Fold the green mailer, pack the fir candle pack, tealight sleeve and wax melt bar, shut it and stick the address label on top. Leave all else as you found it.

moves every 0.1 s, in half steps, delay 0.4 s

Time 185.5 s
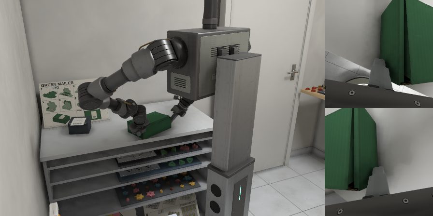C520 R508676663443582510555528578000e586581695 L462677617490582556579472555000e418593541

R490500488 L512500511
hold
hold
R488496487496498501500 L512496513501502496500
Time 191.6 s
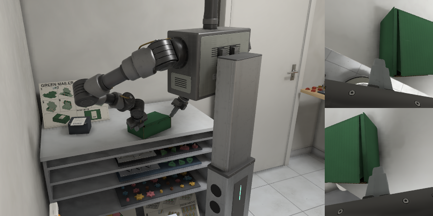C520 R510664664448585508558528577000e587573698 L459665614490582557578471555000e414588537

R451512456e421508474
R468524472e452516481
R490526488
R499522496
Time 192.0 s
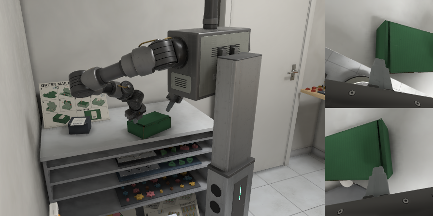C520 R504655659454588506560526575000e574563698 L458655614490582557578471555000e410579539

R502518501
R500518500
R500520500
R500518500
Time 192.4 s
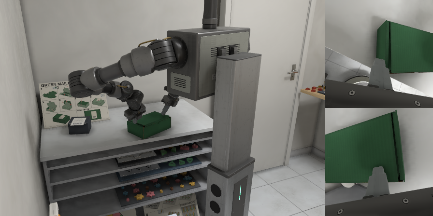C520 R497659653455589506561526575000e562566694 L458655613490582557578471555000e410578539

R500512500
hold
hold
hold
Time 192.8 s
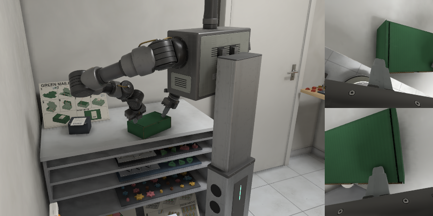C520 R497663653455589506561526575000e563569694 L458655613490582557578471555000e410578539

hold
R500480500 L498482499498502501528
R500456500500500500520 L495466491492506502500
R500424500 L485474471477520507500
R502408499e486422510 L472498450459532510500
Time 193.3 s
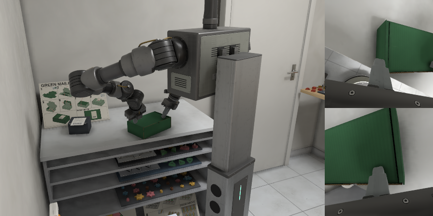C520 R497664653455589506561526575000e563570694 L458655613490582557578471555000e410578539

R500404500e483414507 L461512434449540511500
R500416500 L458514429446542508500
R500450500 L459516427447546504500
R500478500 L461514433448546501500
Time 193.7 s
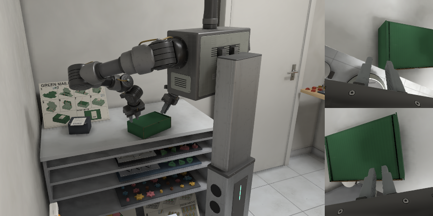C520 R497654653455589506561526575020e563564695 L456650610492586550583478551028e409572543

L468514443456540499500
L476510455466530498500e502476520
L486506473480518498500e505486517
Le502494508
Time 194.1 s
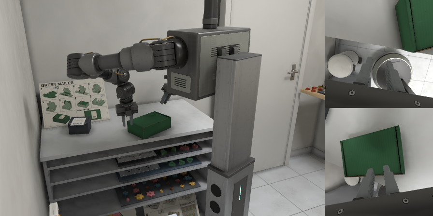C520 R497641653455589506561526575020e561551696 L448653597498598520596496529028e408561547

hold
L499500498498500501500
hold
hold
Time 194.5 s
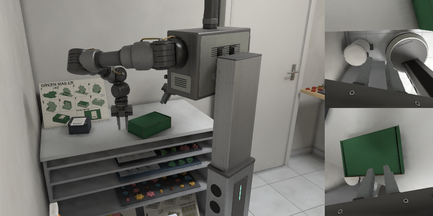C520 R497640653455589506561526575020e561550696 L444655590501600501599499512028e408556550

B500500502
B500500507
B500500515
B500500523
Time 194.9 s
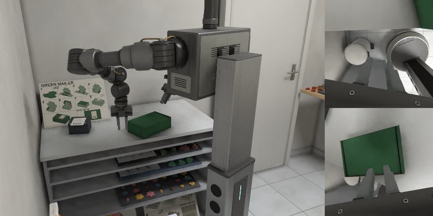C520 R497640653455589506561526575020e561550696 L444655589500600500599500512028e408556550

R497500497 L499500498 B500500531
B500500538
B500500545
R500498500500498500500 B500500552
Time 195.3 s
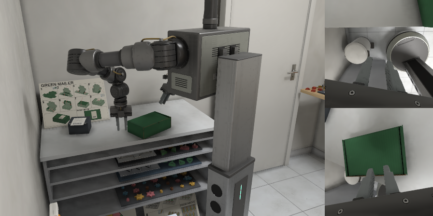C520 R494640652454589505559526577020e558550696 L443655586500600500599500514028e408556548

L501500498 B500500558
R499500498 B500500564
B500500568
R499500498 L499500498 B500500573
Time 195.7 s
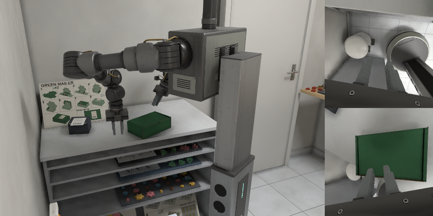C520 R483641643454589499549526583020e542550695 L439655572500600500597500526028e409556531

B500500576
L499498498 B500500580
L501498498 B500500582
B500500584
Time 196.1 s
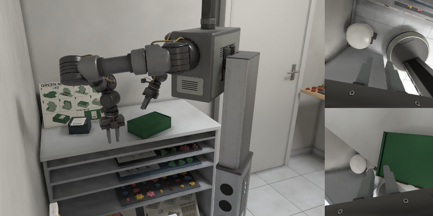C520 R466641627455589490531526591020e516550690 L438655549500600500590500544028e416556504

B500500585
B500500586
B500500585
B500500583
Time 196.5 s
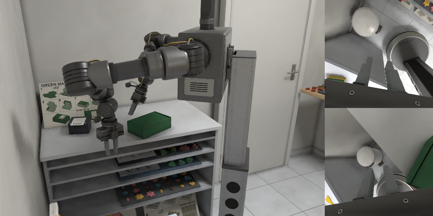C520 R451640603459589480509526596020e485550676 L442655520500600500577500564028e431556472

B500500581
B500500579
B500500575
B500500570
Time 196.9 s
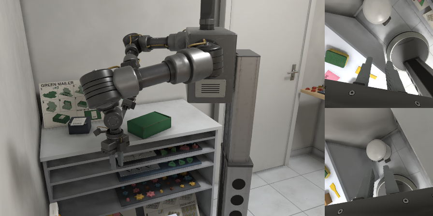C520 R441640574465589470485526595020e456550654 L453655492500600500558500581028e455556442

B500500565
B500500561
L499500502 B500500555
B500500547
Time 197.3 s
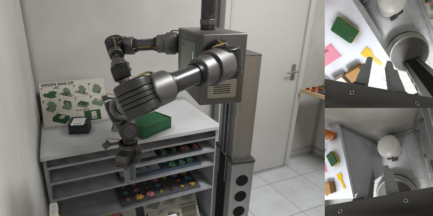C520 R439640547473589463463526589020e435550627 L470655470500600500538500592028e483556421

B500500540
B500500533
B500500526
B500500518
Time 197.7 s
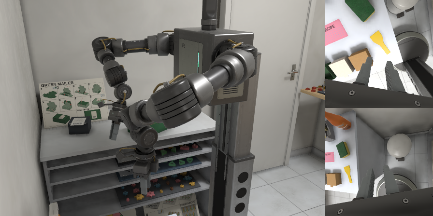C520 R442640527480589459448526582020e423550604 L485655456500600500521500598028e507556410

R499500504 L499498502 B500500510
hold
hold
hold
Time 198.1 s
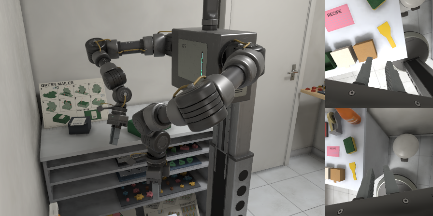C520 R444640517483589458442526577020e418550589 L493655450500600500513500599028e522556406

hold
hold
R485502513484514488500
R467504529466528477500
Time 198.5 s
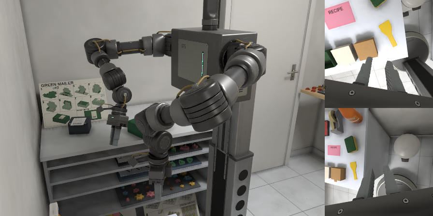C520 R445640515484589457440526576020e418550587 L495655449500600500511500599028e525556405

R444506550458540477500
R429506561459542483500
R424506567464540492500
R422508566468540499500e548544638
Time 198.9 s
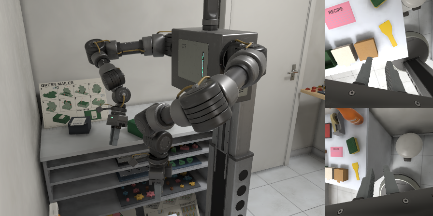C520 R443641516486587453446533577020e417552591 L495655449500600501511499599028e524556405

R424510565471540502500e549536615
R422512567475538506500
R426512566477536507500
R429514563478536509500
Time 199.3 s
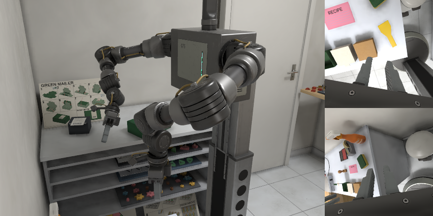C520 R430642528479575437471557577020e422564625 L494655450500600500511500599028e524556405

R436514557478536509500
R440514550478536509500
R444512544476536509500
R446514542476536509500e523546501
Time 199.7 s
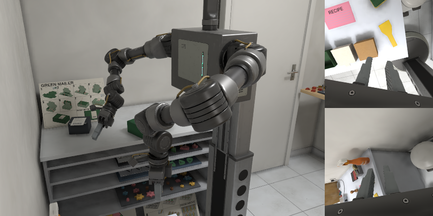C520 R416644540460563433488569572020e431571643 L495655449500600500511500599028e525556405

R448514543474538512500e520552492
R449514547474540512500e521556485
R453516552472542513500
R454514556472546513500
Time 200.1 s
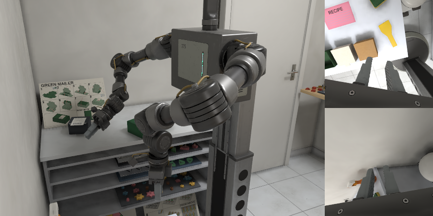C520 R405647550442550436500578562020e438578650 L495655449500600500511500599028e524556405

R458516563473548514500
R461514570475550514500
R464516582476554516500
R469516591476556516500e557580474
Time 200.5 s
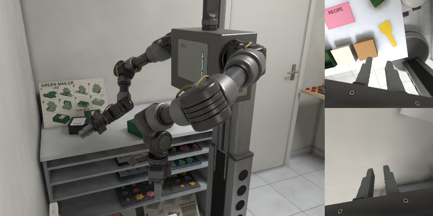C520 R395650560423535447508588546020e442588648 L495655449500600500511500599028e524556405

R476516599478558517500e573586478
R481516608482558516500e581584478
R486516611484560515500e587582469
R490516612486560515500e592580459
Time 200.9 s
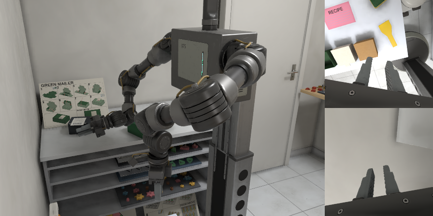C520 R387653574406520471511595528020e448601644 L495655449500600500511500599028e524556405

R496518612488560514500e591576447
R502520610489560512500e576566435
R504522601490558509500e555554425
R502524589487554506500e533542415
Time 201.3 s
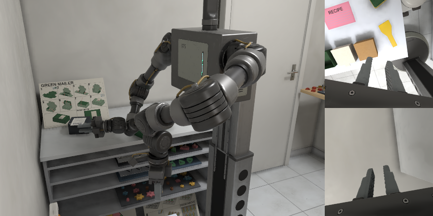C520 R383655595401508507509599512020e463616640 L495655449500600500511500599028e524556405

R497526572485550505500e516530407
R494528556485544505500e501520406
R495520531488528502500e494512433
hold
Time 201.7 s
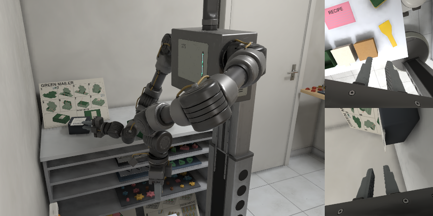C520 R383659616410502543503600503020e477629629 L495655449500600500511500599028e524556405

hold
hold
hold
R500502500500500500500
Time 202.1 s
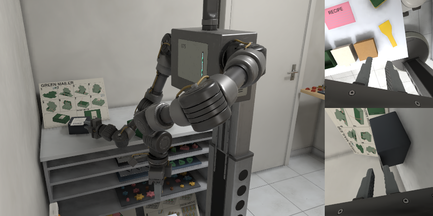C520 R382663626423505563501600494020e478633614 L495655449500600500511500599028e524556405

R496502499
R481502499500498500500
R463502503500496500500e487498483
R457502515e486496481
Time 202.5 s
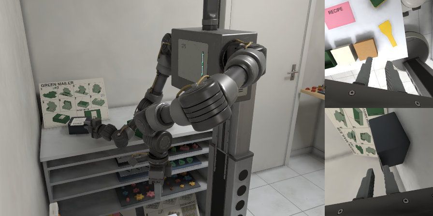C520 R382663626423505564501600493020e478633613 L495655449500600500511500599028e524556405

R458504521e487496483
R474502516
hold
hold
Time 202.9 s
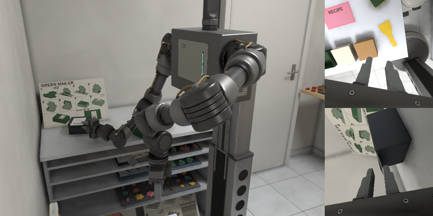C520 R378664626422505563501600493020e477633611 L495655449500600500511500599028e524556405

R501498502500500500480
hold
R500500500
hold
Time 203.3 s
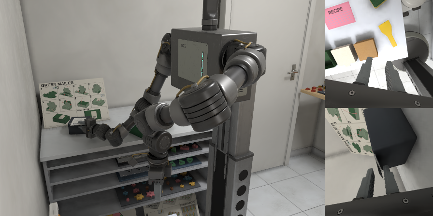C520 R373664629422505562501600493020e475632609 L495655449500600500511500599028e524556405

hold
hold
R503484497
R505464494e516506518
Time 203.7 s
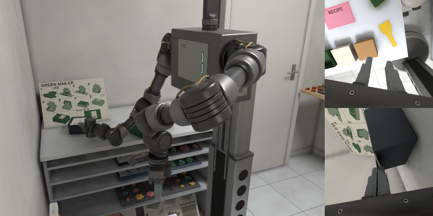C520 R373664629422505562501600494000e475632609 L495655449500600500511500599028e524556405

R508440491e527508519
R510426493e533510511
R508422493e532510501
R507432496e527510494
R504458499e519508492
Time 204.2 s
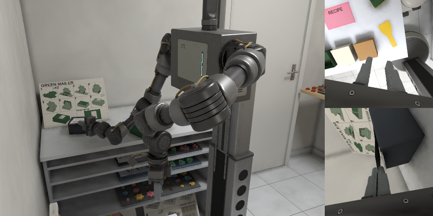C520 R373660628422505562501600493000e476632611 L495655449500600500511500599028e524556405

hold
hold
hold
hold
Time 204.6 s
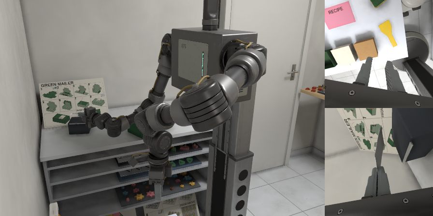C520 R375646627422506562502600493000e482634612 L495655449500600500511500599028e524556405

hold
hold
R499500498
hold
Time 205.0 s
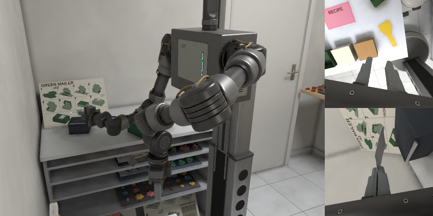C520 R375645627422505562501600493000e483635611 L495655449500600500511500599028e524556405

hold
hold
R515494474e517508472 L486496508499496502500
R530490447e530512449 L472492517499492504500
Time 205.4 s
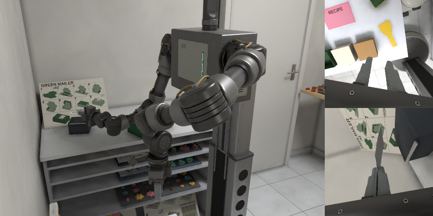C520 R375645627422505562501600493000e483635611 L495655449500600500511500599028e524556405

R544486418e545516422 L457490524500488506500
R553482405e553512407 L451490525498486507500
R558480395e558508397 L446488529498484509500
R558480395e559500392 L445486531498484509500
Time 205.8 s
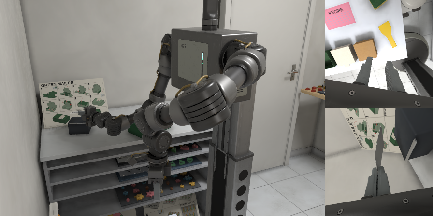C520 R377645624422505562501600493000e483635610 L493654450499600500510500600028e524556406

R558482397e554494402 L445486531498484509500
R558484397500498500500e547492427 L443486532497484509500
R554490404498480499500e562502477 L445486531497484509500
R548494410496460495500 L445486531498484509500
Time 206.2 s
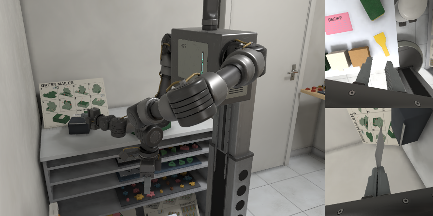C520 R387641605422505562501600493000e493638593 L484652455495600499500501600028e517556410

R546496419495448491500 L445486531498484509500
R548496417495442489500 L443484534498484509500
R547500415495442489500 L443486532497484509500
R545502415495442491500 L444486529497484509500
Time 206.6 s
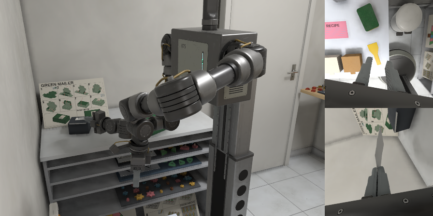C520 R397639586417507556503600492000e504637578 L473650461489599496489502599028e509555417

R543502416495442491500 L444488529498484509500
R545502413495442491500 L443486532498484509500
R547500413495442489500 L443486532498484509500
R547502415497442489500 L445486531497484509500
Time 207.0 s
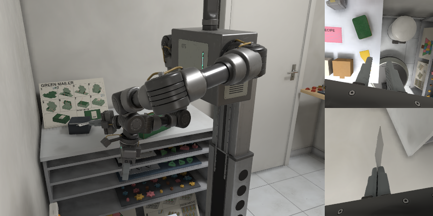C520 R407638569404515522513599492000e519639590 L462647468484598494478503598028e502554424

R547502415497442489500 L445486531497484509500
R547502415495442489500 L445486531498484509500
R547502415495442489500 L444486529498484509500
R547502415495440489500 L444488529498484509500
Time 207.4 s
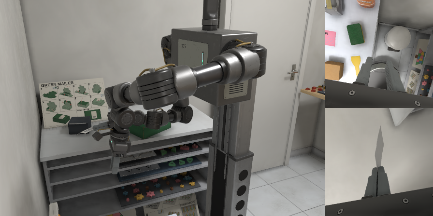C520 R415638552404521484522597495000e523639606 L451644473479597491467502595028e495554432

R547502415495440489500 L445488531497484509500
R547502415497440489500 L447488531498484509500
R546504417497442489500 L454488527498488507500
R546504417497442489500 L462490520498490507500
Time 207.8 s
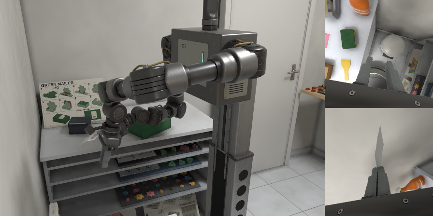C520 R424638536418526449529596502000e516637622 L440642479475596487457501590028e490553442

R546504417497442489500 L478494511499494504500
R545504422497444489500
R538504432497452490500 L499500498
R528504448500462492500
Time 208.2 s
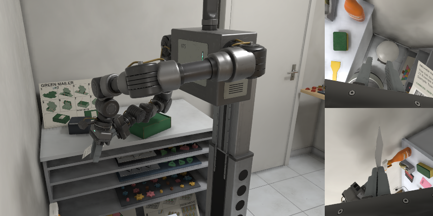C520 R434638519444528422533594510000e496633633 L430640485472594483449500586028e485553452

R516502470500476494500
hold
hold
hold
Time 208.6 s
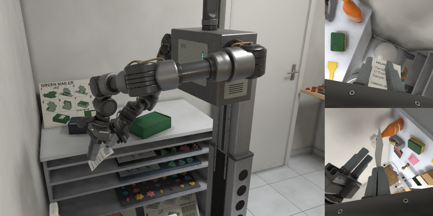C520 R442638504476528407534592519000e476627631 L428639486471594482447500585028e484553455

hold
L500500500
hold
L502500499
